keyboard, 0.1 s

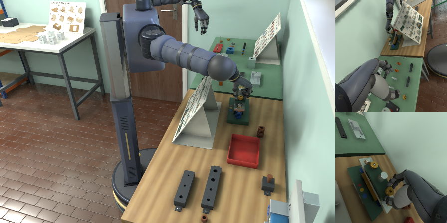R 347 739 1197, 0 100 -1, 96 0 27, 27, tips 14 26 124, 24 67 125, 6 68 126, -9 40 64, -21 39 58. L 188 578 1768, 0 100 0, -45 0 89, 57, tips 15 -11 124, 24 -82 125, 6 -83 126, -10 -40 66, -21 -40 59. Base. Camera 1672, -2 56 83, 100 4 0

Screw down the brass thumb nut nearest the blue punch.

R> ring -1 1 1 little 1 0 1 L> x1
